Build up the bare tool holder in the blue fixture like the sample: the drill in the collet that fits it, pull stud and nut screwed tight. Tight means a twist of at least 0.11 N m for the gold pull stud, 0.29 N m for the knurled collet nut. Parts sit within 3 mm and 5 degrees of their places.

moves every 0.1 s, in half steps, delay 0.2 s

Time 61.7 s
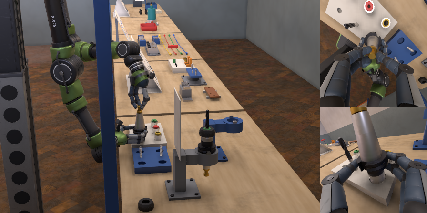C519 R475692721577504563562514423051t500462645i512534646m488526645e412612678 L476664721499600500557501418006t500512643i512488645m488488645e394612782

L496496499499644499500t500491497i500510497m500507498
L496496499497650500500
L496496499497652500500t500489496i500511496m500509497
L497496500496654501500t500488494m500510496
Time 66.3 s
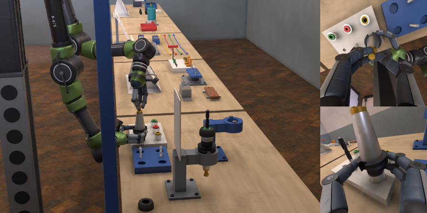C519 R475692721577504563562514423051t500462645i512534646m488526645e412612678 L476664721500600501447501415005t500511642i512490645m488487645e410609775

Lt500487494
Lt500487495i500510496m500512496
Lt500488495i500509496m500511496
Lt500489495m500510496
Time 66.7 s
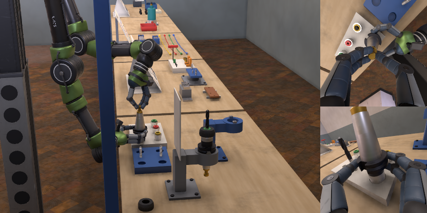C519 R475692721577504563562514423051t500462645i512534646m488526645e412612678 L475664721500600500420500439006t500512643i512490645m488487645e413607773

Lt500492497i500506497m500507497
Lt500497499i500502499m500503499
L499498499500498500500t500501500i500499500m500499500
Lt500502500i500498500m500498500
L499500499500490500500t500503500i500498500m500497500
L500500500500456500500i500498500
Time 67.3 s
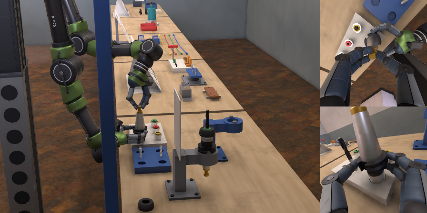C519 R475692721577504563562514423051t500462645i512534646m488526645e412612678 L475663721500600501420500439010t500514644i512489646m488485646e414607773

L500500500500418500500t500501500
L500500503499386499500t500499500
L500500503499372499500
R499498501 L500498503499366499500
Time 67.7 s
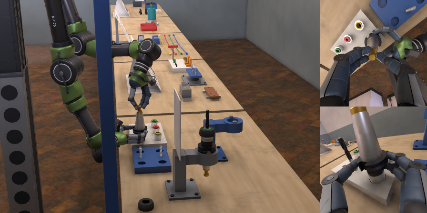C519 R475692721577504563562514423051t500462645i512534646m488526645e412612678 L476664721500600501445501416013t500515644i512487646m488483646e409609775

L499498501499364499500
L499498501497362497500
L499498501497370497500t500500502i500502501m500503501
L500496500497406497500t500504502i500503501m500504501
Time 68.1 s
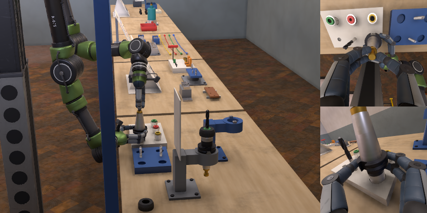C519 R475692721577504563562514423051t500462645i512534646m488526645e412612678 L476664721499600502516502401013t500515644i512487646m488483646e399611780

L500496500m500504500
Li500499500m500506500
L497498500500502497500t500489496i500508497m500509497
L497500500500532497500t500477489i500516492m500517492
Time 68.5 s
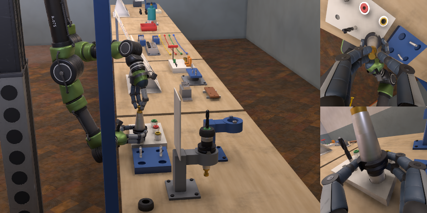C519 R475692721577504563562514423051t500462645i512534646m488526645e412612678 L477664721499600500553501415014t500518646i512488647m488485647e395612782

L496500499500564500500t500471484i500523489m500523488
L499498499500588500500t500475486i500521489
L497496497499594501500i500518491m500522489
Rt500532491i500473493m500478493 L497496497497572500500i500518491m500522489
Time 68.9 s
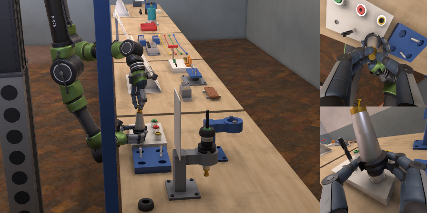C519 R475692721577504563562514423051t500462645i512534646m488526645e412612678 L476664721500600501524501403004t500511643i512492645m488488646e397612781

hold
L497496500499520499500
hold
hold
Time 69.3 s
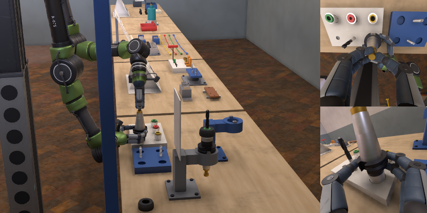C519 R475692721577504563562514423051t500462645i512534646m488526645e412612678 L476664721500600500500500400004t500511643i512492645m488488646e400611780

hold
Lt500482491i500514493m500517492
Lt500494498i500505498m500506498
Lt500501500i500499500m500499500
Lt500502500i500498500m500498500
Lt500503500i500498500m500497500
L497498500500500500500t500504500i500497500m500497500
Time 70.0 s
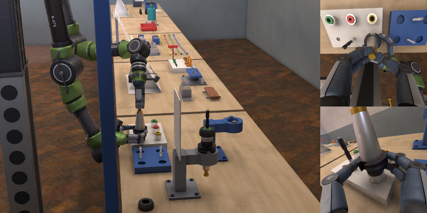C519 R475692721578504563562514423051t500462645i512534646m488526646e412612678 L476664721500600500499500400008t500513644i512490646m488486647e401611780

Lt500507501i500490500m500495499
Li500488500m500495499
Lt500504502
Lt500502501i500496501m500498500
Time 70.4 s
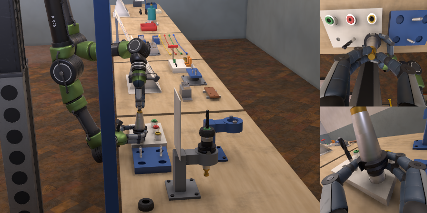C519 R475692721577504563562514423051t500462645i512534646m488526646e412612678 L476664721500600500499500400021t500519644i512482646m488480646e401611780

Li500500501m500500501
Lt500501500
hold
L499498501
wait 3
L499488501
L499478501
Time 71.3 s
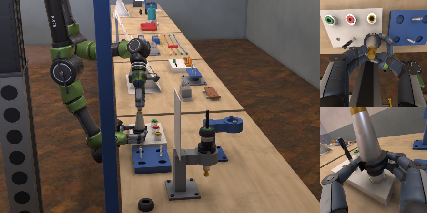C519 R475692721577504563562514423051t500462645i512534646m488526646e412612678 L476663721500600500499500400026t500522645i512479647m488479647e401611780

L497466503
R499496501 L497458503499500499500
R499480501 L496452510494504489500
R501462499499498499500 L493448518490508479500
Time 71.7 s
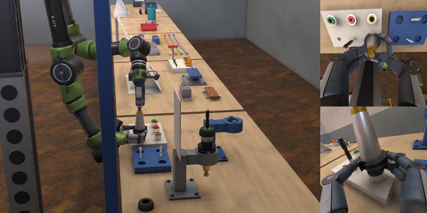C519 R475692721577504563562514423051t500462645i512534646m488526646e412612678 L476659721500600500499500400026t500522645i512479647m488479647e401611780

R523444483490496493500 L489452528486512466500
R547436464476494485500 L485460535484514459500
R578440442459490473500 L482468538484514453500
R602444426445488465500 L482472538484514451500
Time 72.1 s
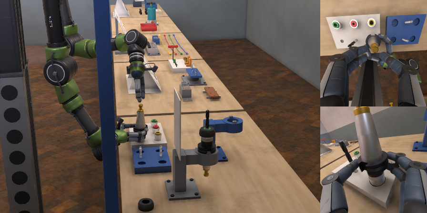C519 R477688720576505564564511424051t500462645i512535646m488525646e401613680 L476653723512599495494496400026t500522645i512479647m488479647e393612784

R618444420432490458500 L485474538484514448500
R621442423428494454500 L485474538486514449500
R614434433426498449500 L482474535487514448500
R606424444428502445500 L478472537487512448500
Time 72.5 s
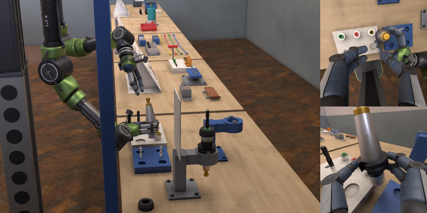C519 R495679708574511567567471431051t500462645i512534646m488525646e402613680 L474648729540590484483490402026t500522645i512479647m488479647e377612792

R597410456429504441500 L476472535488512449500
R590402466432506438500 L475470534488510449500
R585392474435508435500 L477472531490508451500
R581386481438508432500 L479472530490508453500
